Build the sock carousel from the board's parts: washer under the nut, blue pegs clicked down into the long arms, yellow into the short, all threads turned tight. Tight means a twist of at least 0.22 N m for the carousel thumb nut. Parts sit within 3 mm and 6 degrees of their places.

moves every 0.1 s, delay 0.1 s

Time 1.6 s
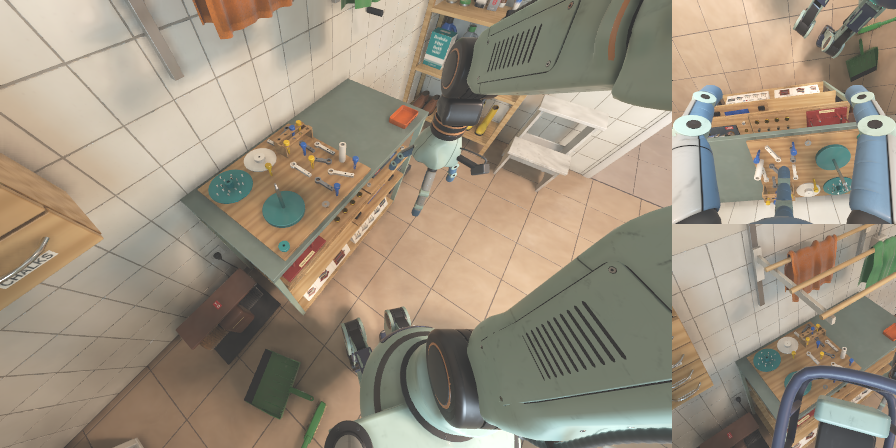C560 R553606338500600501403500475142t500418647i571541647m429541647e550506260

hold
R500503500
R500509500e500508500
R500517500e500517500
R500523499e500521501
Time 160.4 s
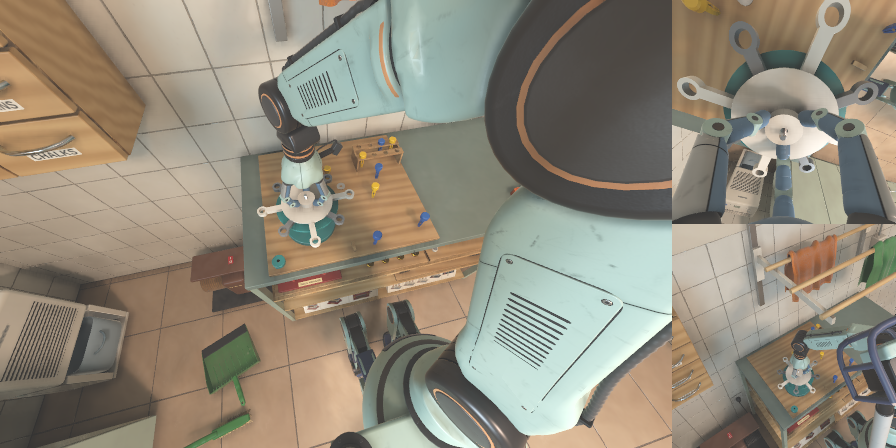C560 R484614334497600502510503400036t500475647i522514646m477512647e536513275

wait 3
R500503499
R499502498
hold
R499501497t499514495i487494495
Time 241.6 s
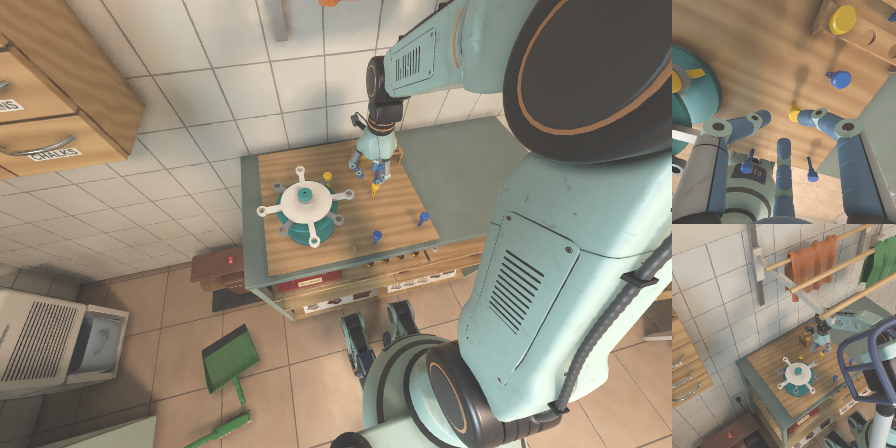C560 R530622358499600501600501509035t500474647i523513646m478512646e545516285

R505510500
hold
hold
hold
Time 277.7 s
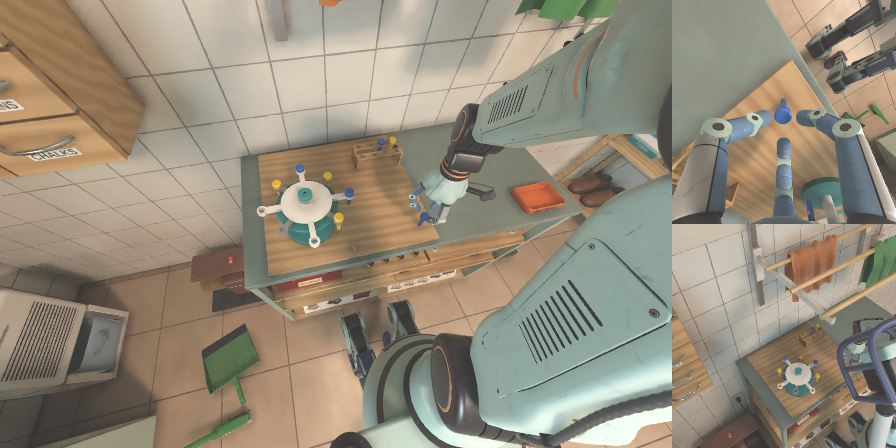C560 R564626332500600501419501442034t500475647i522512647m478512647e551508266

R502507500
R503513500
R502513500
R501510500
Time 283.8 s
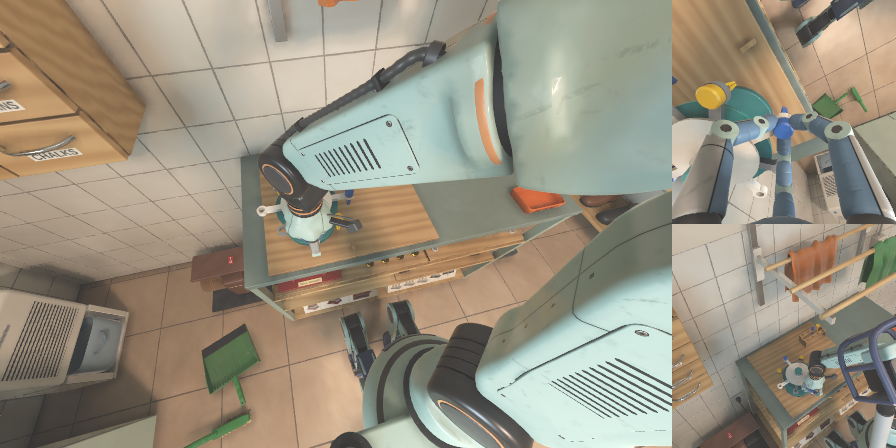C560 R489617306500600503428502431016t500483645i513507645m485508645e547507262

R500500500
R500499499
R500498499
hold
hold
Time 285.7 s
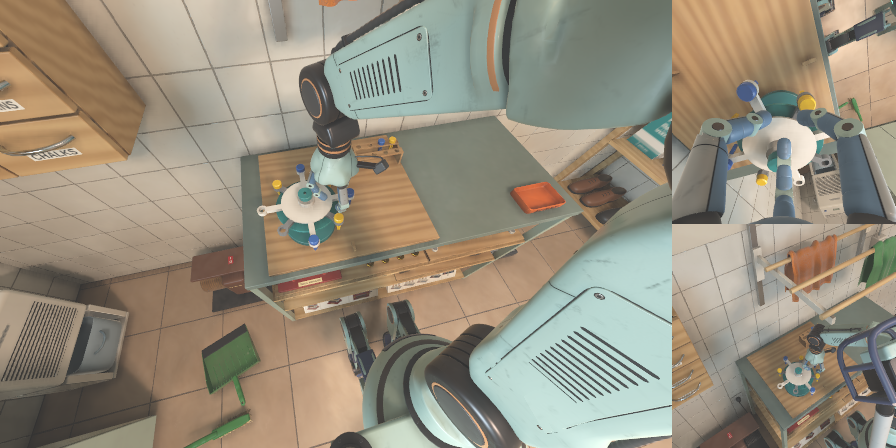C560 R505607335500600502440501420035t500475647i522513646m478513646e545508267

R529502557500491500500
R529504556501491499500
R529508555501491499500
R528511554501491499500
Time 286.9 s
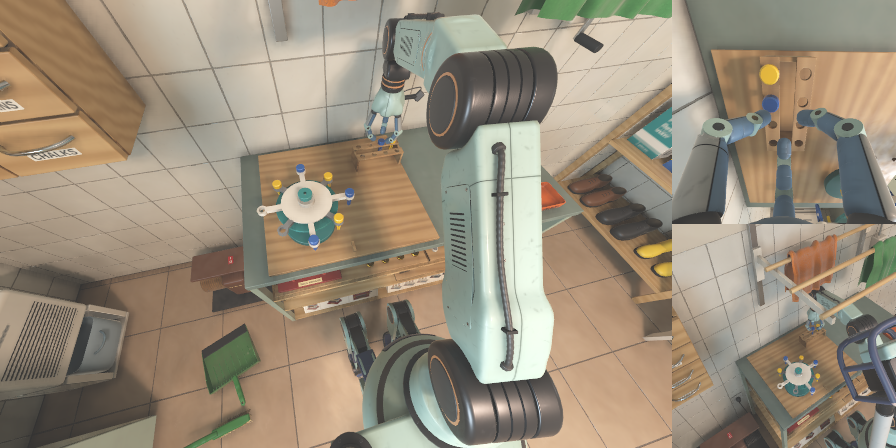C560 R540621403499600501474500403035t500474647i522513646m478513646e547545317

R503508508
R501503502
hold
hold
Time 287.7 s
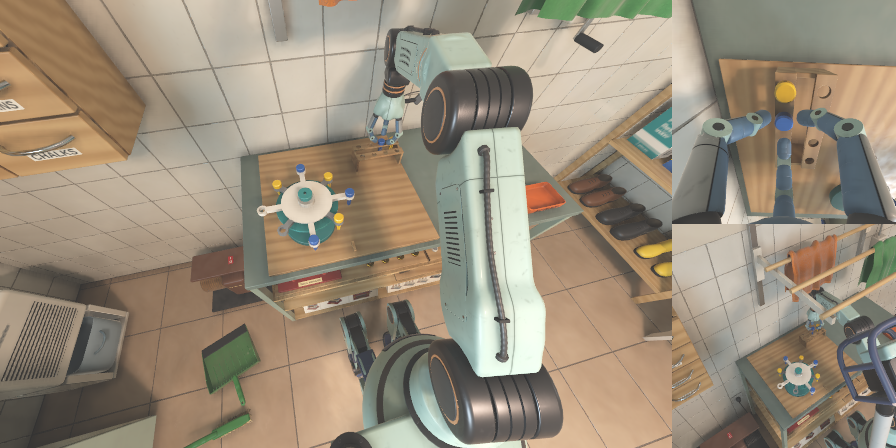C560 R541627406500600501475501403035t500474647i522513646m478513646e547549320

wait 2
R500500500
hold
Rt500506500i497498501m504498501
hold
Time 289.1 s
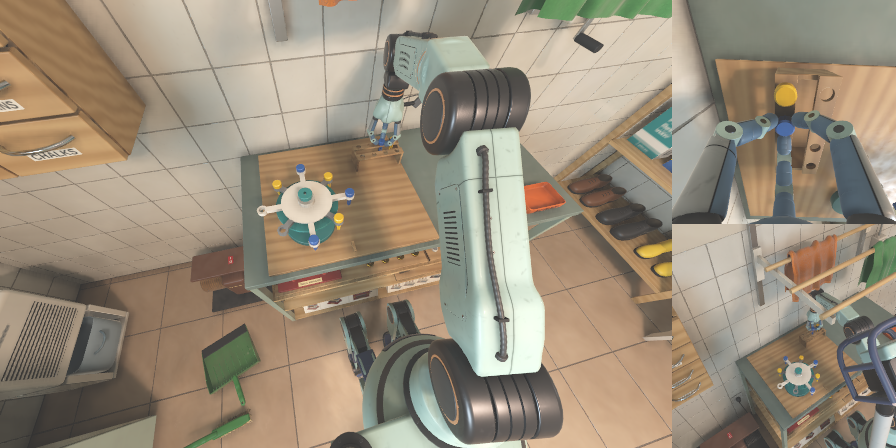C560 R541628406499600502475501403020t500484647i516509647m483510647e547549320

R500499500
R500495500
R500489500m511493494
R500481500
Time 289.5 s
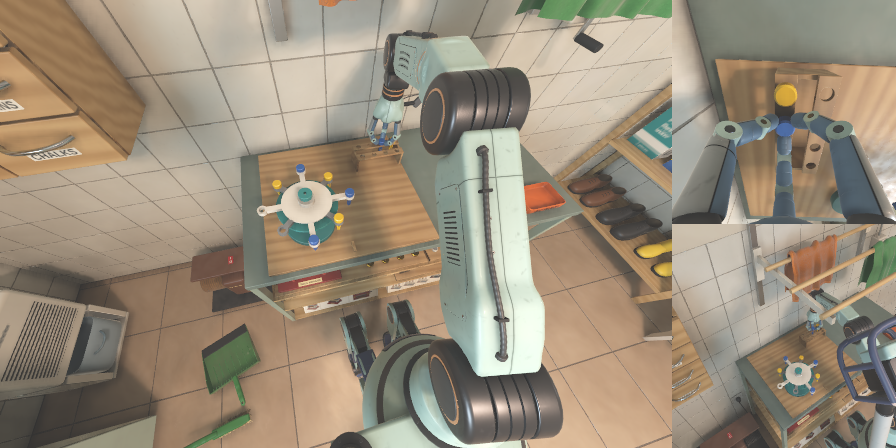C560 R541627406500600501475501403019t500484647i516509646m484510647e547548320

R500476500
R500476500
R498477498
R486477488
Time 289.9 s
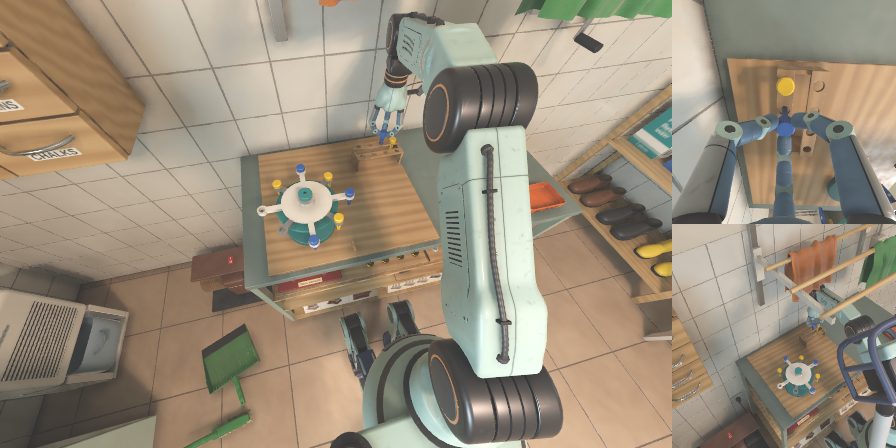C560 R541617405500600502475502403019t500484647i516509646m484509647e547546318

R472476476
R463477467
R459480463500501500500
R457481461
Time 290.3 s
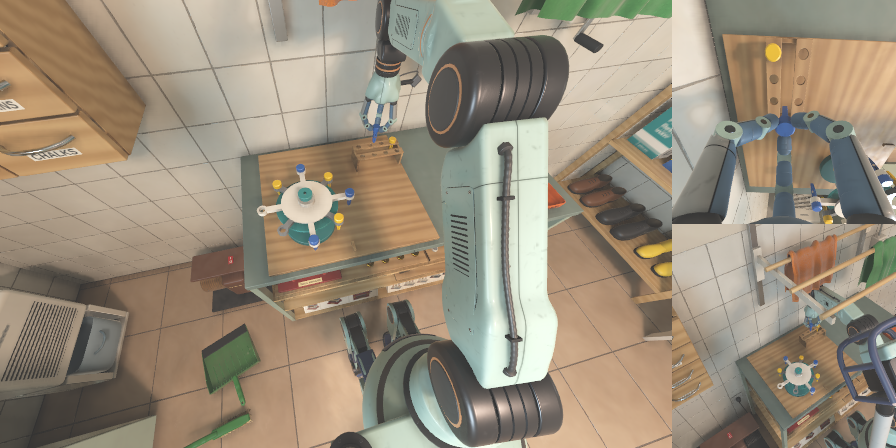C560 R529607394500600502475502403019t500484647i516509646m484509647e542532306

R457482461
R456482461
R457483461499501500500
R456484460
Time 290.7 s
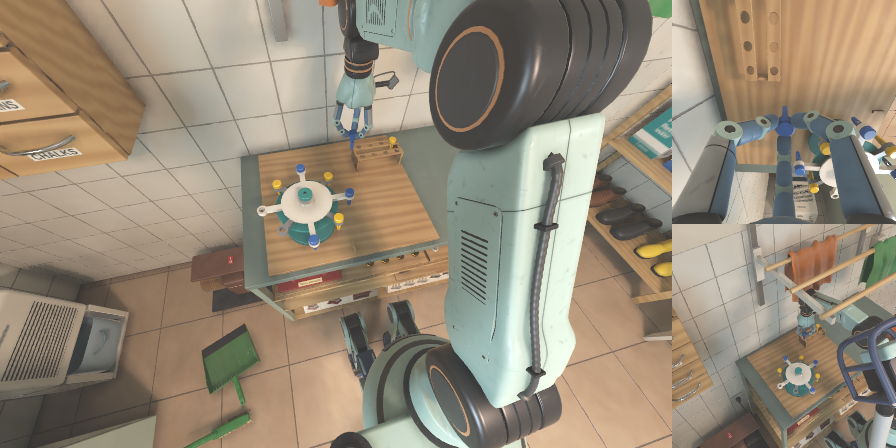C560 R509599377500600503474503403019t500484647i516509646m484509647e537522293

R455487460
R456491461
R455494460
R454495458499501501500
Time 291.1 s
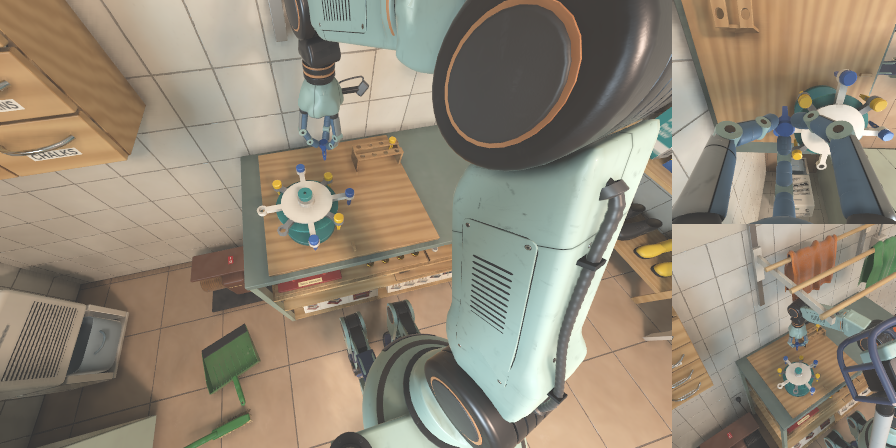C560 R490594359500600502473502404019t500484647i516509646m484509647e534517284

R455496459
R454497459
R455498460
R457500462
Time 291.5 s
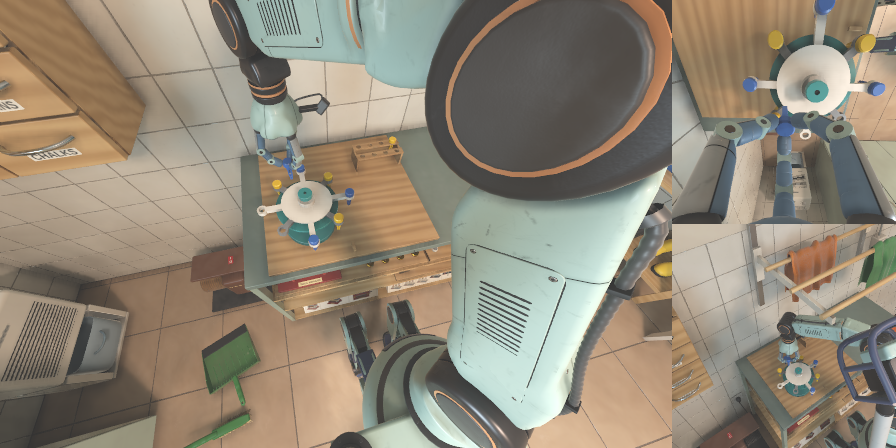C560 R470593341500600502472502404019t500484647i516509646m484509647e529516278

R461503465499501501500
R475509477
R488513489
R496510497
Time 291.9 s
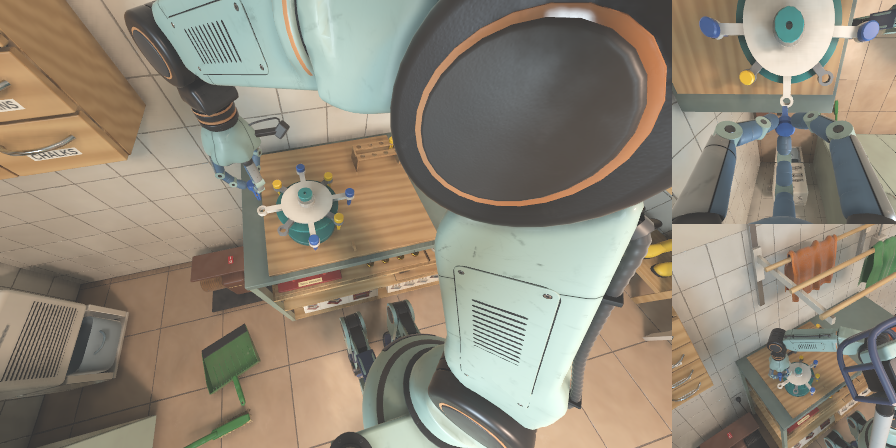C560 R456595328499600502472501404019t500484647i516509646m484509647e525517277

hold
hold
hold
R501507501500500499500t500513493i484491491m516489490
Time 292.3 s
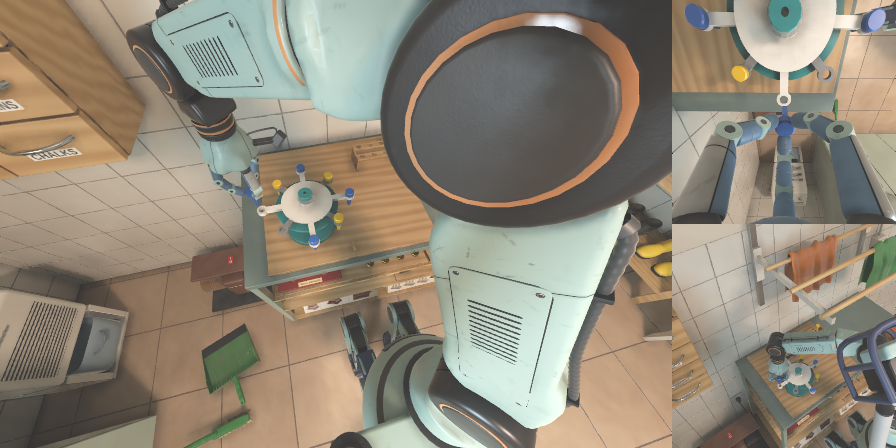C560 R455597328499600501472501404019t500484647i516509646m484509647e524517277

R501513502t500518491i478488487m521486487
R500514502500500499500m521486486
R501513501t500517491i478488487
R501514500t500517491m522486486
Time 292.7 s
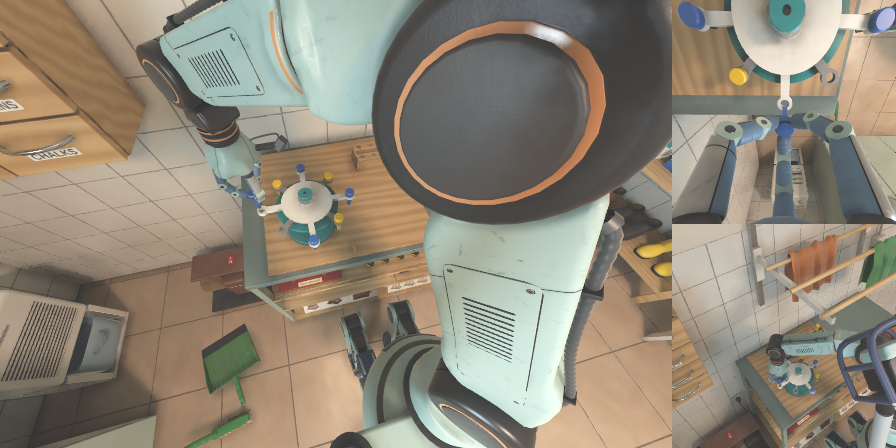C560 R456602328500600501472501404018t500485646i515508646m484509646e523518278

R500514500
R500516500
R500516500
R500515500
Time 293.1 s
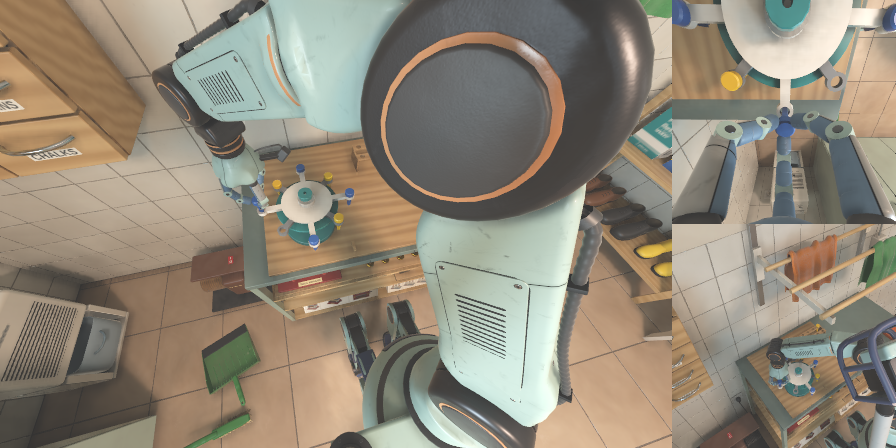C560 R456609328500600501472501404018t500485646i515508646m484509646e522519280

R500513499
R500511499
R500509500
R500508500
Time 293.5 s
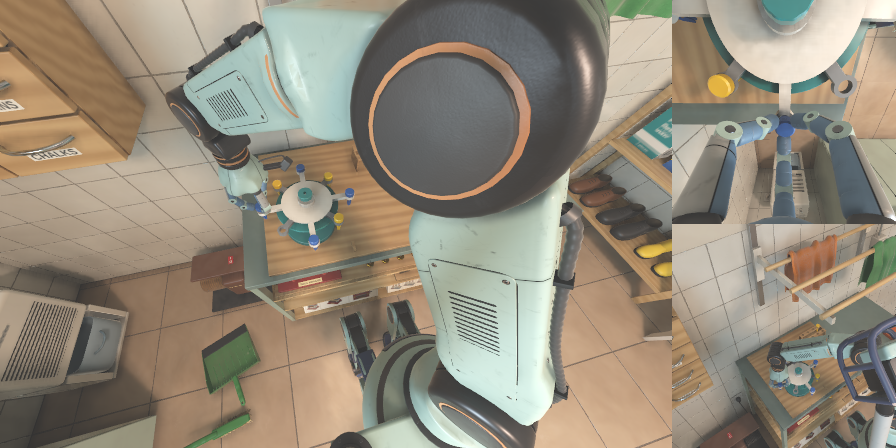C560 R456614328500600501472501404018t500485646i515508646m484509646e521520281

R500508500
R500509500
R500511500
R500512500m522488487
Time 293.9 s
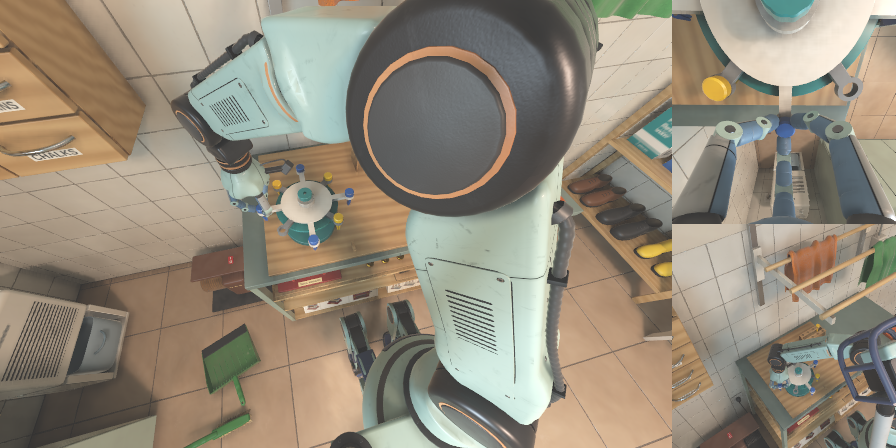C560 R456616329500600502472502404017t500485646i515508646m485509646e520521281

hold
R500507499
R500502499
R500500499
R500499500
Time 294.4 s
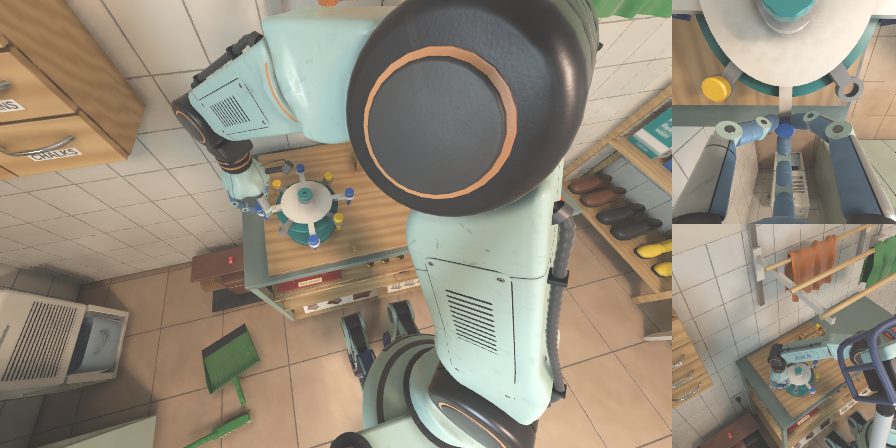C560 R456616328500600502472501404017t500485646i515508646m485509646e520520281

R500499500
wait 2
R500498499t500509496i488494494m512493494
Rt500499500i499500500m501500500
R500498500t500498500i502501500m498501500
R500496500t500496500i503502500m497502500
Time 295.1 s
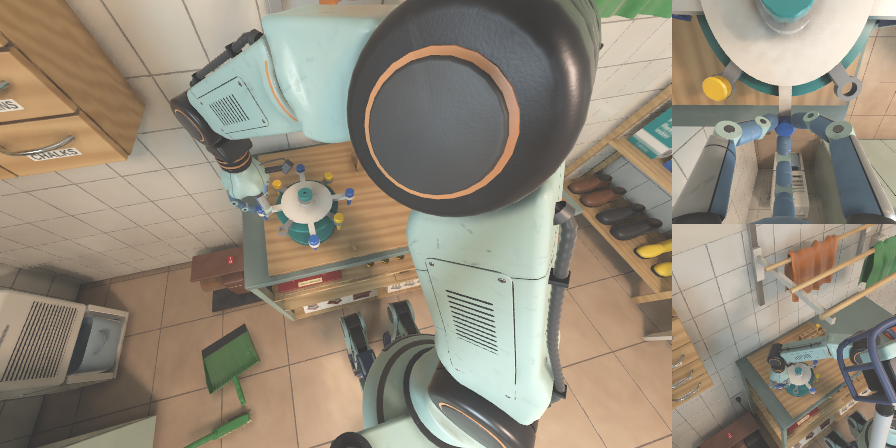C560 R456615328500600501472501404022t500483647i517509647m483510647e521520281

R500491500t500492499i506504499m494504499
R500485500
R504483503t500495500i503502500m497502500
R510484509
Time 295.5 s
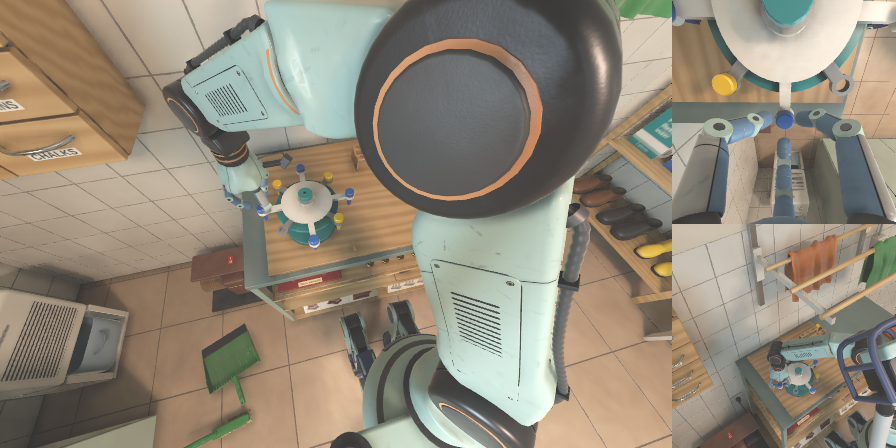C560 R456609329500600502472502404035t500475646i522512646m478513646e522519280

R524486521
R537487531500499500500
R545488537
R547490539
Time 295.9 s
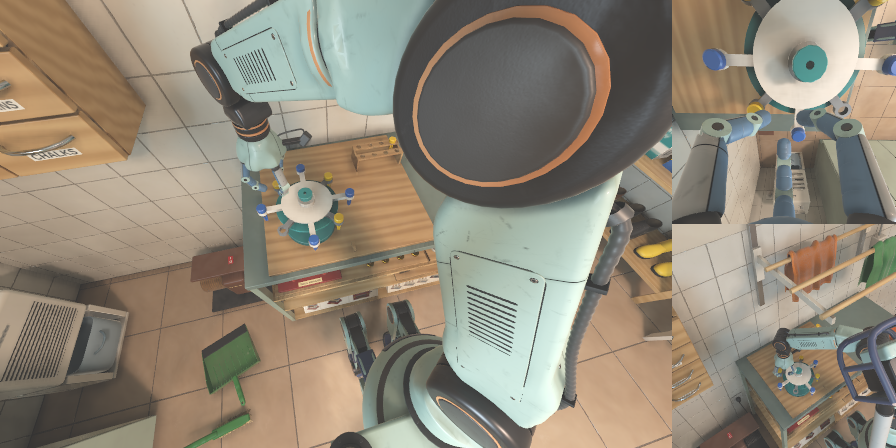C560 R471604341500600501473501404035t500474646i522512646m478513646e529517281

R548490541
R548490540
R549491540
R548494540500499499500
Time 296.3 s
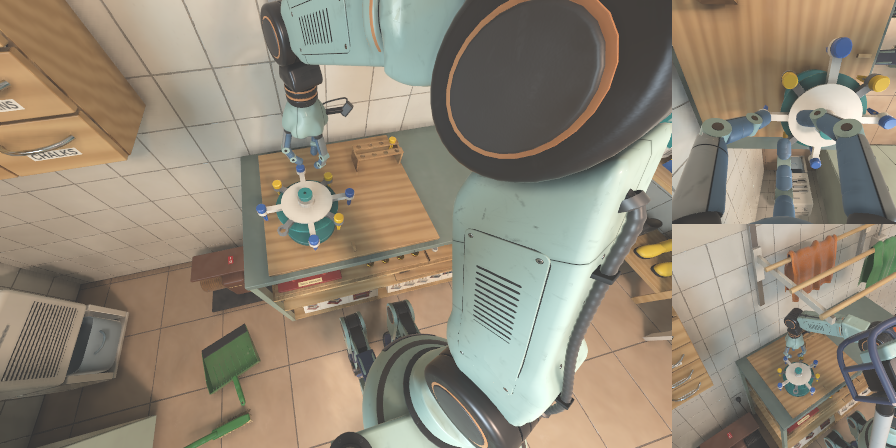C560 R492599358500600501473501404035t500474646i522512646m478513646e535518285

R548501540
R548507541
R547514540501499500500
R546520538
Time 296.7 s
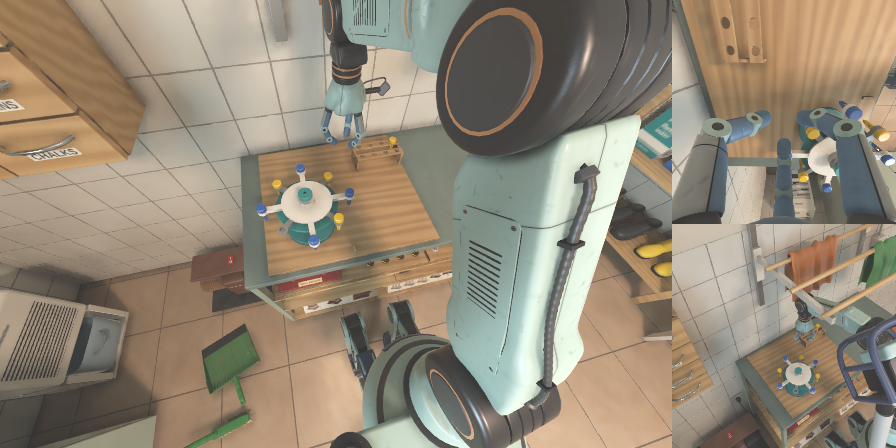C560 R513602376500600501474501403035t500474646i522512646m478513646e539523295

R546523538
R545524538
R544525537
R545525537
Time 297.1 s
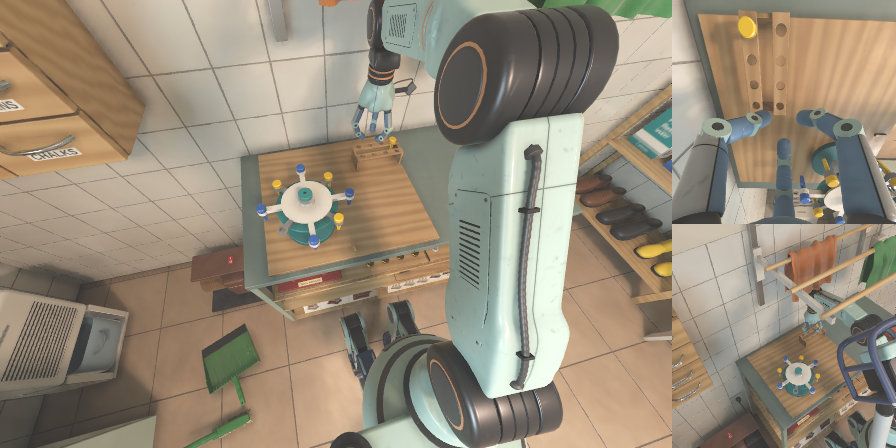C560 R533611392500600501474501403035t500474646i522512646m478513646e544533308

R544525536501499500500
R538523532
R527520523
R515516513
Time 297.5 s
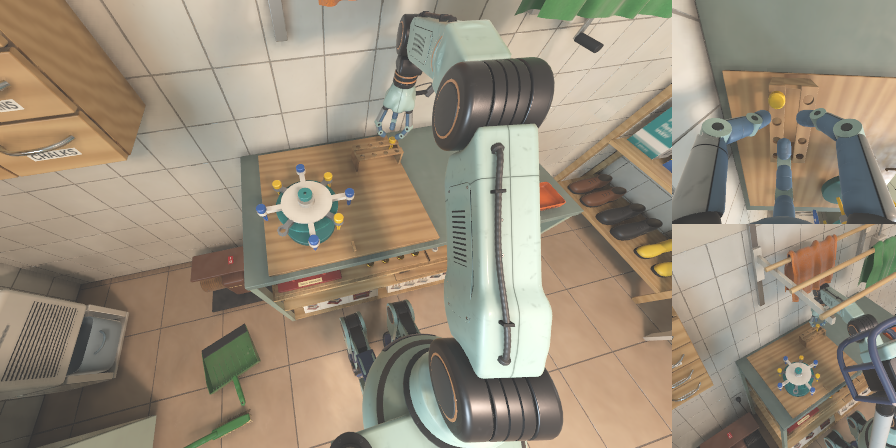C560 R549621406499600501475501403035t500474646i522512646m478513646e551548320

R506509506
hold
hold
hold
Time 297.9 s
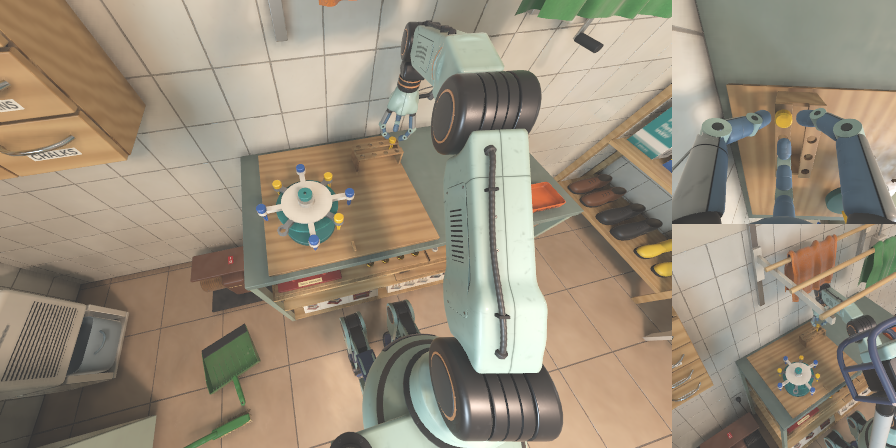C560 R551624408500600502475501403035t500474646i522512646m478513646e552550321

hold
R499505500
R499509500
R499511501
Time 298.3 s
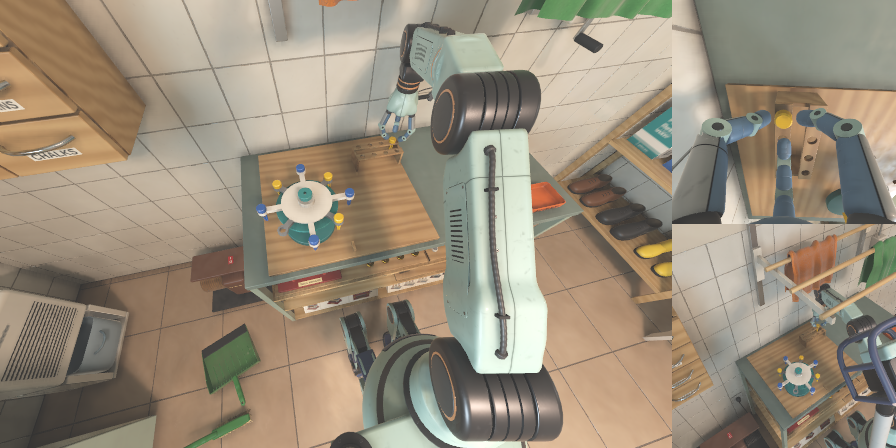C560 R551626408500600502475501403035t500474646i522512646m478513646e551550321

R499510501
R500506500
hold
hold
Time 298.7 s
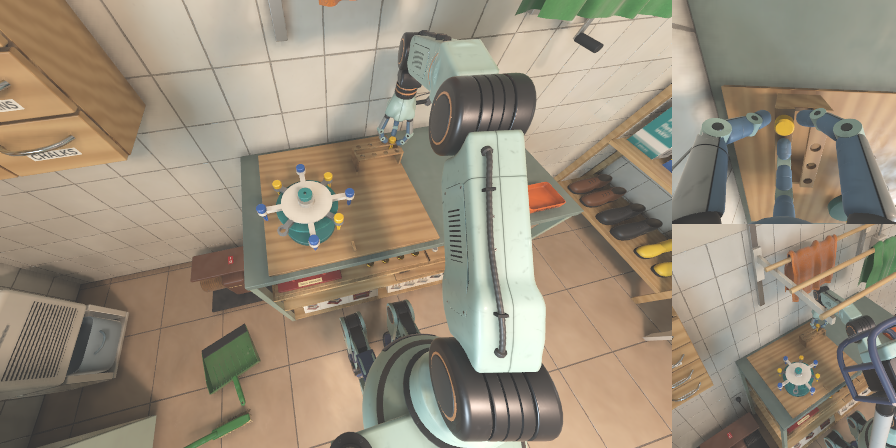C560 R551628408500600502475502403035t500474646i522512646m478513646e551551322

hold
Rt500505500i496498500m504498500
hold
Rt500505500i496498500m504498500
Rt500505500i496498500m504498500
Rt500505500i496498500m504498500
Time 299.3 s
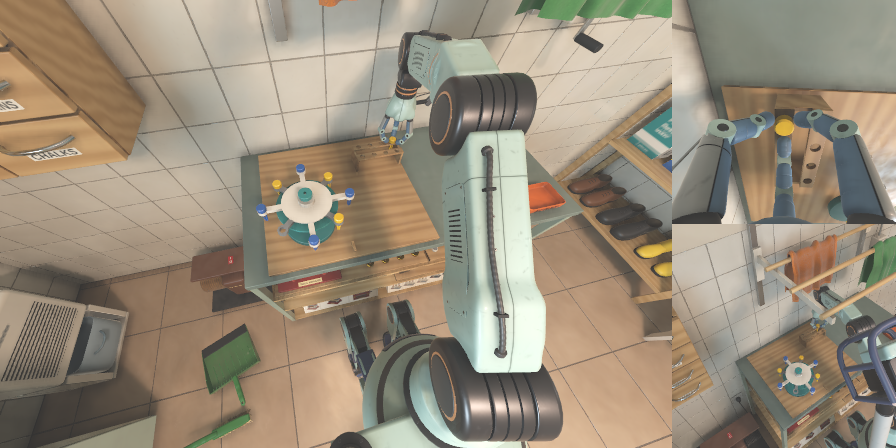C560 R551628408500600502475502403026t500480646i518510646m481511646e551551322

Rt500505500i496498500m504497500
Rt500501500i499499500m501499500
Rt500504498i495497497m505497497
Rt500507496i491495495m509495495
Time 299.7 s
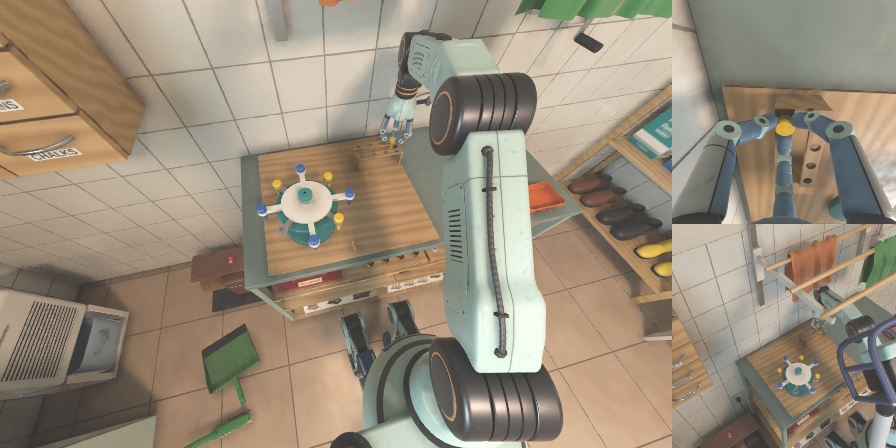C560 R551628408500600502475502403021t500483647i516509647m483510647e551551322

Rt500508496i490494495m510494495
hold
R500495500
R500489500
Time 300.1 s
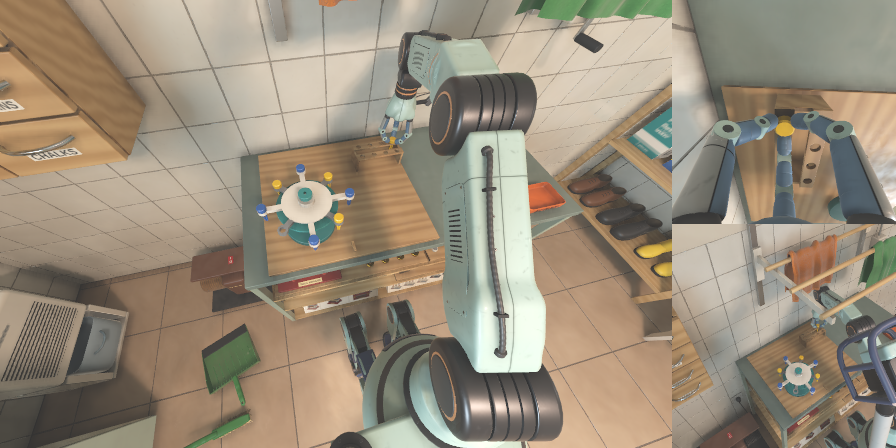C560 R551627408500600502475502403019t500483646i515509646m484510646e551551321

R500482500
R500476500
R500476500
R499476499
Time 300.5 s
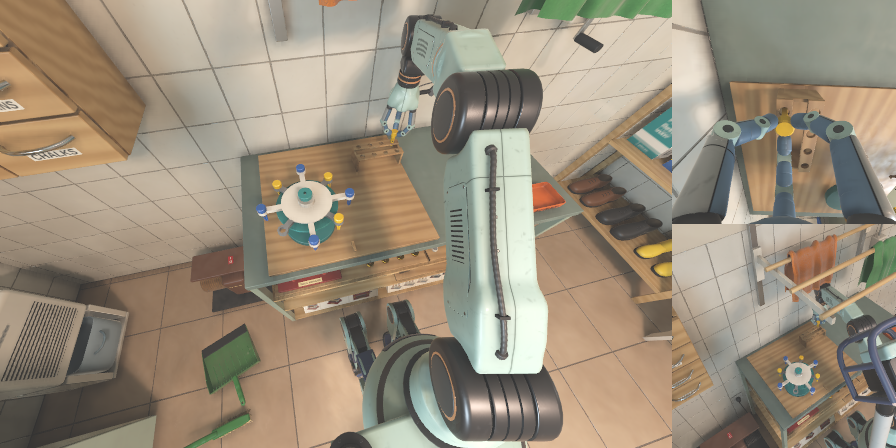C560 R551618408500600502475502403019t500483646i515509646m484510646e552549321

R495468495500499500500
R489462488500497500500
R478468474499494500500
R468478462499491500500
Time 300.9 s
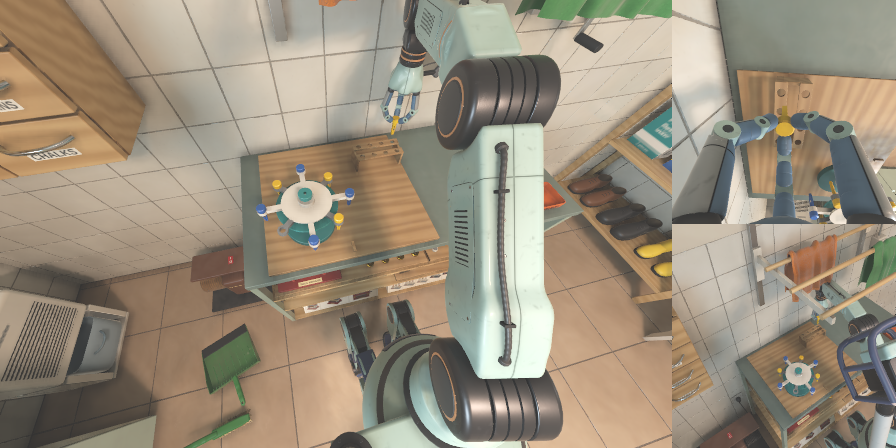C560 R545604402500600502480502402019t500483646i515509646m484509646e549540314

R462483457500490500500
R462486456500490500500
R463488456499490500500
R463488456499490500500
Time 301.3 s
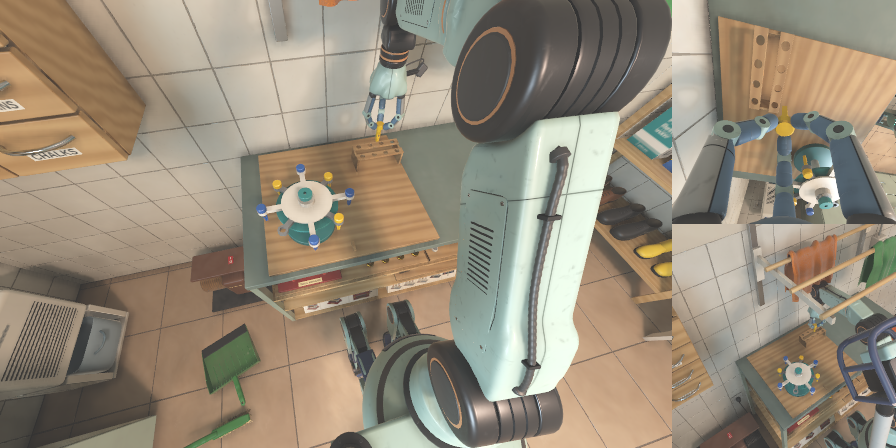C560 R529598382500600502495502400019t500483646i515509646m484509646e544524297

R462487456499490500500
R461487456499490500500
R462488457499490500500
R463488457499490501500
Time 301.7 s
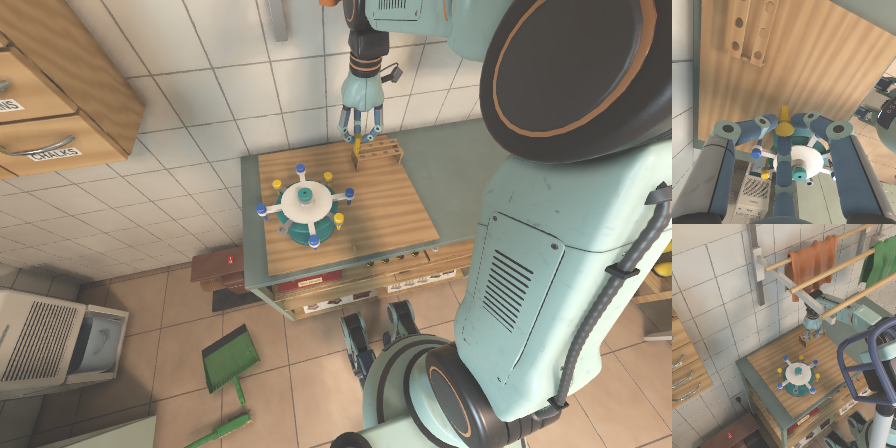C560 R513593363500600502511502401019t500483646i515509646m484509646e542515282

R461487455499489501500
R462487455499490500500
R461488456499490500500
R461488457499490501500
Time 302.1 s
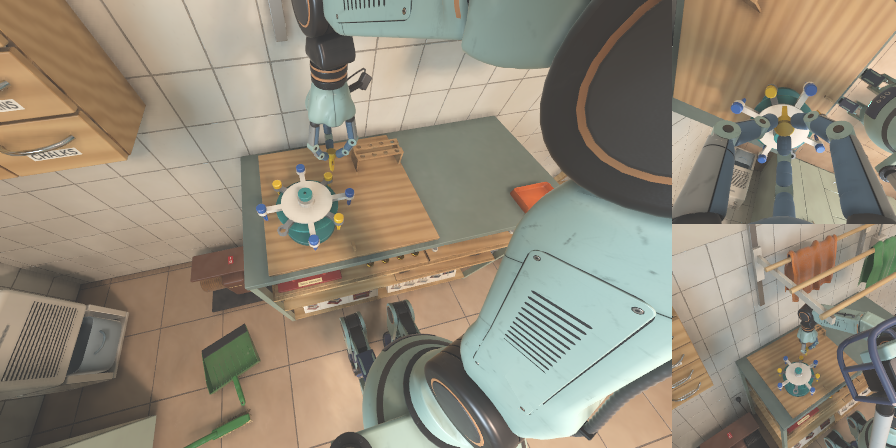C560 R496587343500600502526502403019t500483646i515509646m484509646e542510271

R461487456499490501500
R462488456499490501500
R462492456499490500500
R462499457499490500500
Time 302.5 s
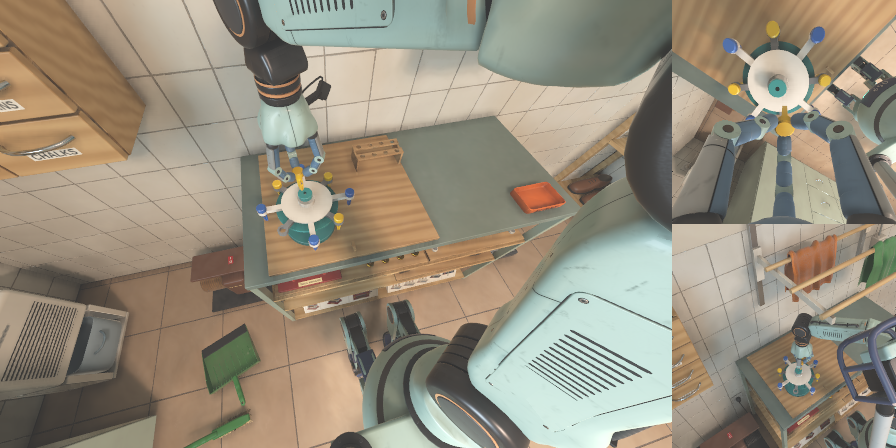C560 R479583323500600502541502409019t500483646i515509646m484509646e543508265

R472518468499493501500
R483534481499496501500
R492534492
R497524498
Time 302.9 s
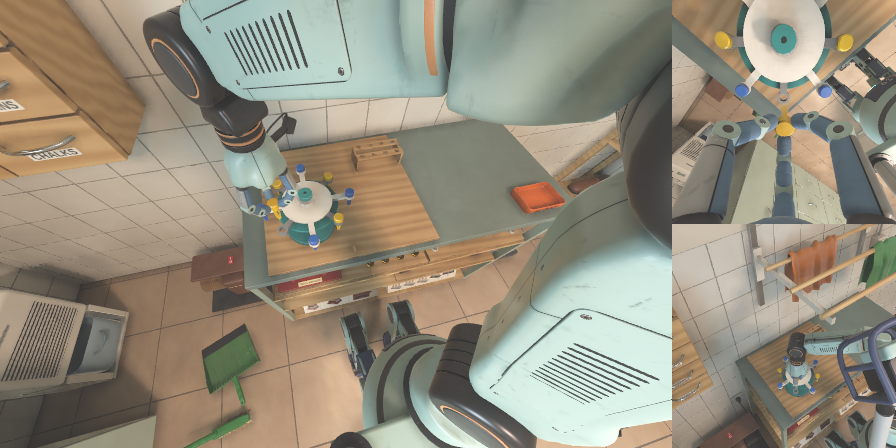C560 R471594313500600501548501412019t500483646i515509646m484509646e540509266

R500512500
hold
hold
R500500500500499500500
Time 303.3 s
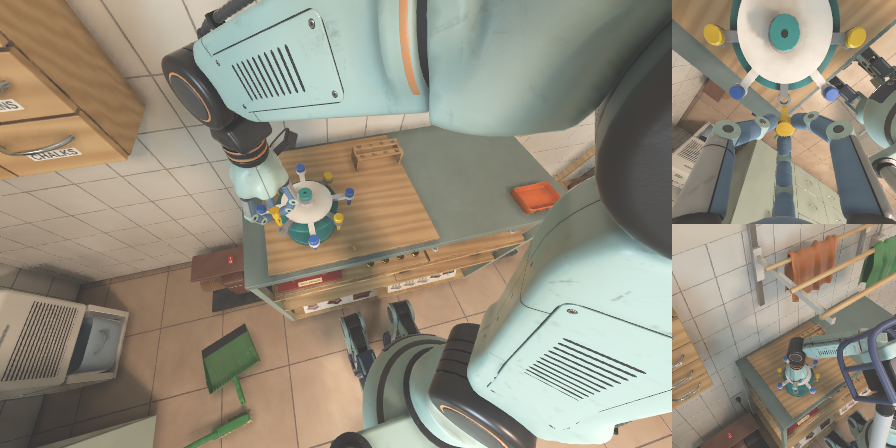C560 R471597313499600501547501412019t500483646i515509646m484509646e539509267

hold
hold
R499508500t500509496i488494494m512493494
R499515500501500500500t500515493i481490489m518489489
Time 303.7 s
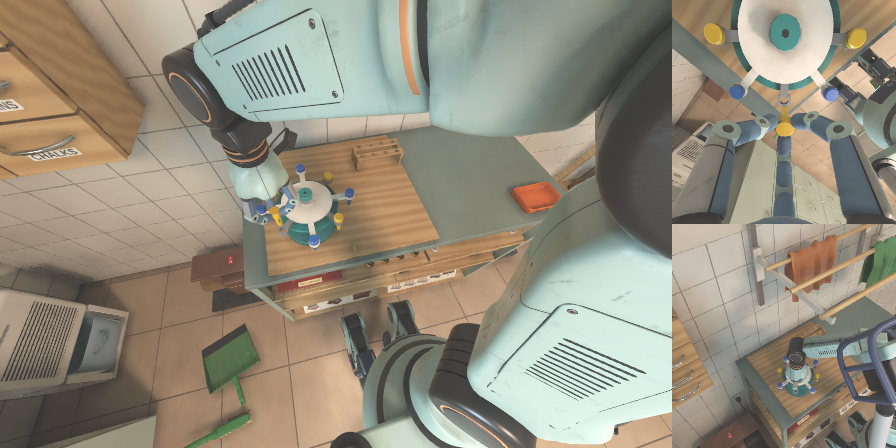C560 R470598313499600501548501412019t500484646i515509646m484509646e539509267

R500516500t500516491i479488487m521488487
R500512500501500501500t500516491
R500513500
R500515500m521487487
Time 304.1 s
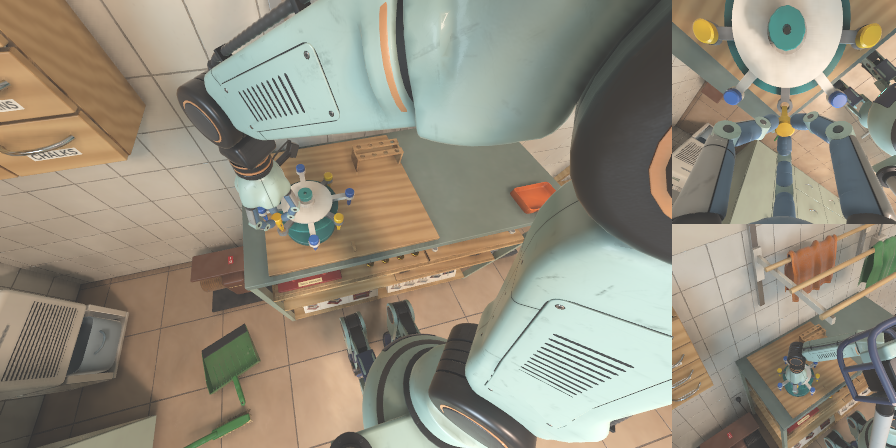C560 R470604314498600503548503412018t500485646i515509646m485510646e538510268

R500516500t500515492
R500516500
R500515500
R501513500
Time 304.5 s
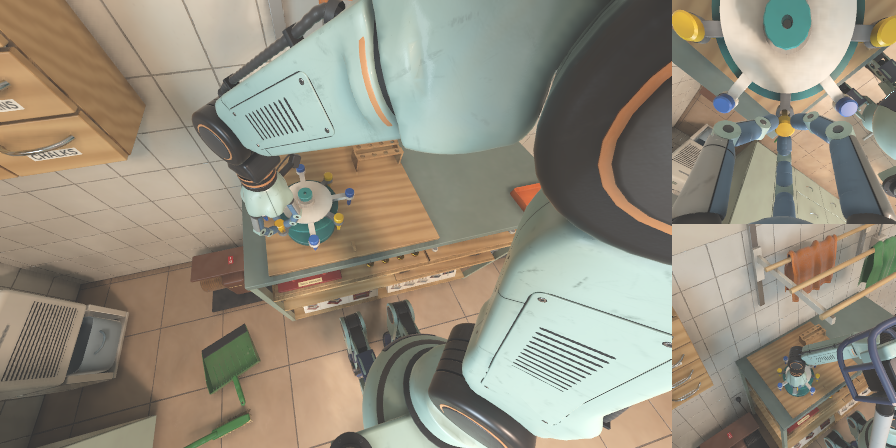C560 R470611314498600502548503412018t500484646i515509646m485509646e536511269

R501511500
R500510500
R500512500m519489489
R499513500m520488488
